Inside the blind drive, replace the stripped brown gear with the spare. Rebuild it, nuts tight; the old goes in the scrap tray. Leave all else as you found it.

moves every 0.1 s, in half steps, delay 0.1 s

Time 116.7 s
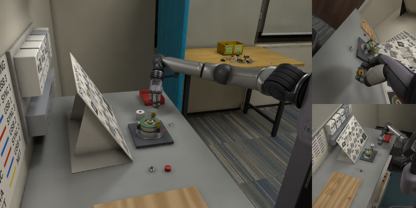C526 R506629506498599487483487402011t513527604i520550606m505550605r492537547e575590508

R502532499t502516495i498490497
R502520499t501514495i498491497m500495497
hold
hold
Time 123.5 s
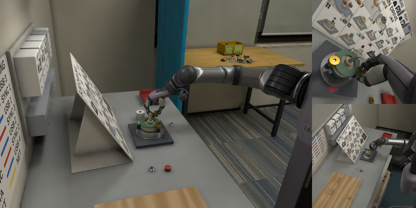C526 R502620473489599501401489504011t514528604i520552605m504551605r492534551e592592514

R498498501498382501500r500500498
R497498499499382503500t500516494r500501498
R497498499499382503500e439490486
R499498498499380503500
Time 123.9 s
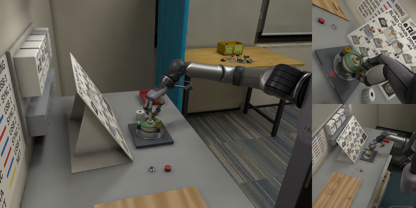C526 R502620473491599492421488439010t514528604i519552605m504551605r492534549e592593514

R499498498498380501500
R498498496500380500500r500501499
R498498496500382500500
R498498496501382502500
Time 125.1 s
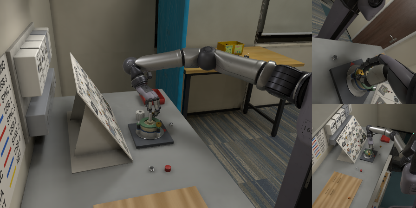C526 R501620473509599490565487425011t512528604i520551605m506551605r492536547e552568490

Rt500508498i499496499m500496498
Rt500503499i500499499m500499499
R504498498500506500500t500499500i500501500m500501500
R504494498500530500500t500498500i500502500m500502500
R504490500500560500500t500497500i500503500m500503500
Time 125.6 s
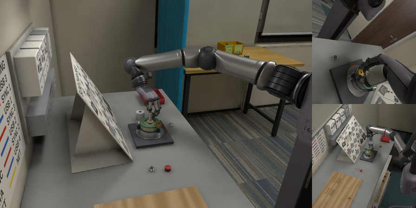C526 R501620473509599490564487424013t512526604i521552605m505552605r492536547e552568490

R504486500501592502500t500497500i500504500m500504500
R504486500500612500500t500496500i499505500m500505500r500499504
R505488497498622501500m500504500e615616576
R505492497498626501500r500499505e616606556
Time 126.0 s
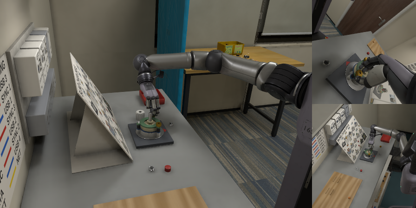C526 R501618473503599489524488404021t512522604i520556605m505556605r492536548e565576503

R504494498500628500500r500499504e612586540
R504496498500628500500r500499504
R503496496498628501500
R503498496498626501500e573520517
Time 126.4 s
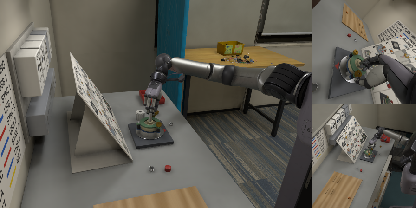C526 R502618473494599490451489413025t512521604i520558605m505558605r492534554e584593511

R502498495498626501500
R502498495498626501500
R501498493501628502500e485488501
R499498494501628502500
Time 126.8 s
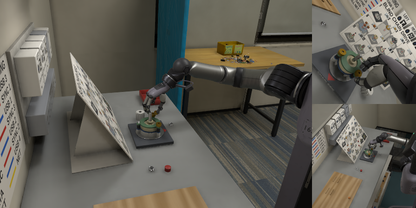C526 R502618473489599496405489470025t512521604i520558605m505558605r492534555e594594514

R497500495501628502500
R496506497501626502500
R498510496502616504500
R499510498504600503500
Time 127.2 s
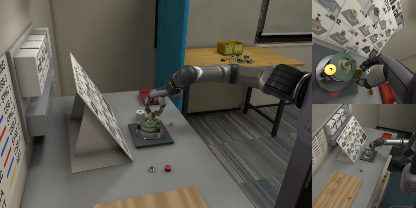C526 R502618472490599504410489543025t512521604i520558605m505558605r492534555e583589512

R500506500503566501500
hold
hold
hold
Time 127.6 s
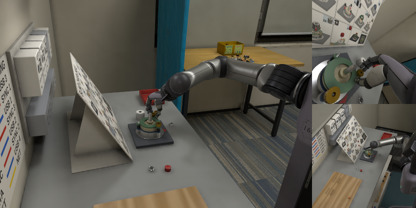C526 R502620472492599510439487578025t512521604i520558605m505558605r492534555e571581507

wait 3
R499500498
hold
hold
R501500497t501499500
Rt501499501
hold
hold
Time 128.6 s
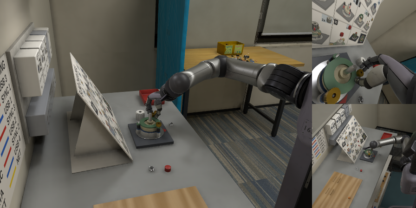C526 R502620472492599510439487578025t512521604i520558605m505558605r492534555e570580507

Rt501504500i500497500m500496500
R499500498t500505500
R499500498500498500500i500497500m500495500
Rt500504500i500496500m500495500
R500500500500496500500t500504500m500495500
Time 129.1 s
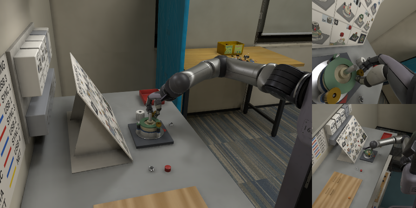C526 R502620472492599510439488578018t512525604i520556605m505555605r492534555e570580507

R502500499500494500500t501500500i500496500m500501500
R502500499500478500500t500499500i500496501
R502500499500458500500t500501499i501500500m500499499
R502500499500428500500t500509498i500498499m500494499
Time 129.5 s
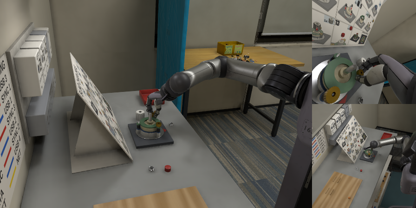C526 R501620472492599509435488575015t513525605i520552606m505554605r492534555e571581507

R503500501501404502500t501517495i499495497m499490497r500500498
R504498503501390502500t502522492i498492497m499489496
R502500504501386502500t501520492m499489495r500500497
R499500503501384502500t499519492i499491497m500489495
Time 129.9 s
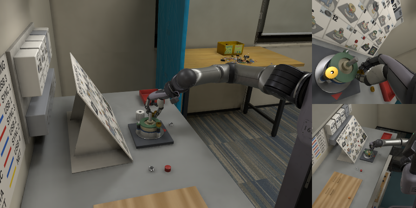C526 R502620472489599504407488534011t515529604i520551605m505552605r492534554e585590512

R499500503500384500500t498518493r500500498e544516507
R497498504498386501500r500500498
R497498504498386501500
R496498502496384502500i498492497r500500498e464498491
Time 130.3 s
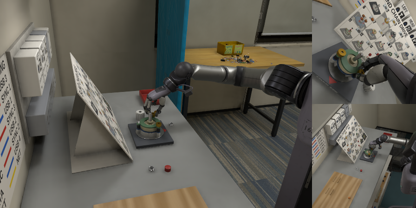C526 R502620472490599497406489467010t515529604i520551605m505552605r492534551e594593514

R496498500496384502500
R496498500496384502500t497518492r500501498
R495500498498384501500
R495500498500382500500
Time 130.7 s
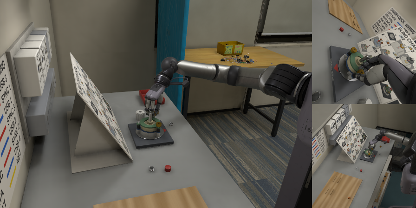C526 R502620473494599489448488416010t515529604i520551605m505552605r492534549e586592512

R496498497500382500500r500501499
R496498497500384500500
R496498497500386500500t496519493r500501499
R496496496500400500500
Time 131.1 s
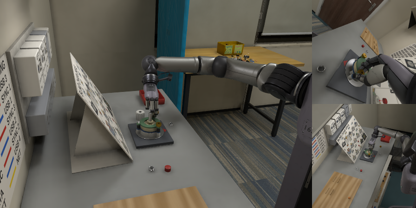C526 R502620473502599487514487402010t514529604i520551604m505552605r492535548e568579505

R496496496500418500500
R497498495500448500500
hold
R499498494
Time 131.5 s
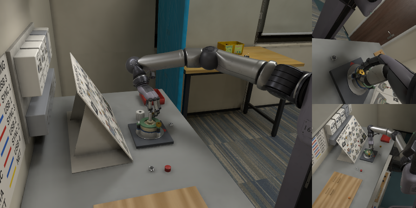C526 R501620473507599490561487422010t513529604i520551604m505552605r492536547e554568492

hold
hold
Rt498510497i499496499m500494498
R499496494502506499500t500501500i500499500m500499500
R500492496502530499500t500499500i500502500m500502500
